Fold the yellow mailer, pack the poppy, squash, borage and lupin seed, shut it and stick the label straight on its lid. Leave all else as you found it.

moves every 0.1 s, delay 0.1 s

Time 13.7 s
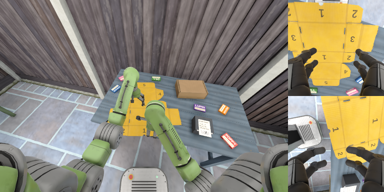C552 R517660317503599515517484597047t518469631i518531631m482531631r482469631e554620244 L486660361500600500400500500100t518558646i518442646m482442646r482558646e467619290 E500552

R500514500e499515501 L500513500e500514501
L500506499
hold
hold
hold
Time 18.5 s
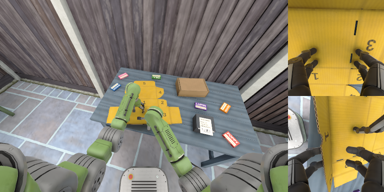C552 R516679340500594533500467594045t518468631i518529630m482529630r482468631e550631254 L487690365501600501400501500100t518558646i518442647m482441646r482559646e467629291 E500552

R500501531t500504498r500506498
R500504529i500499500m500499500
R500508526t500504499i500499501m500499501r500504499 Lt500499501i500496500
R501508520t500502500i500500501m500500501r500503500
Ri500501501m500501501r500502500 Lr500493502
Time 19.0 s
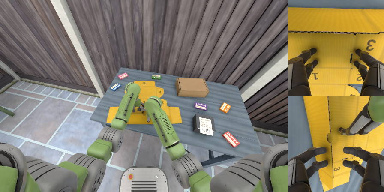C552 R516681353501595532500468595036t518472630i518524629m482524629r482473630e546630264 L487690365501600501400501500100t518558647i518442647m482441646r482559646e467629291 E500552

R500499498t500497501i500506501m500506501r500497501 L500519495
R500493484t500497500e505504484 L500516495
R500493472 L500515496
R500497466t500503500i500497500m500497500r500503500 Li500496501
R505491471497502501500t500499500i500502500m500502500r500498500
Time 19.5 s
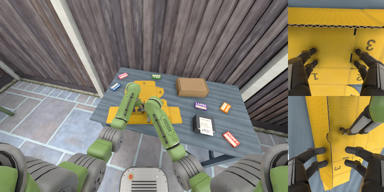C552 R516678346500594533500467594044t518469630i518529630m482529630r482470630e549631255 L487689364500600501400500500100t518558647i518441646m482441646r482559647e467628290 E500552

R515474483493506501500r500497500 Li500496501
R525466501489513502500i500504500m500504500 Lt500500499
R534472517486521503500r500498500
R540484531485529504500 Lt500501499
R544495542485535505500 Lt500501500
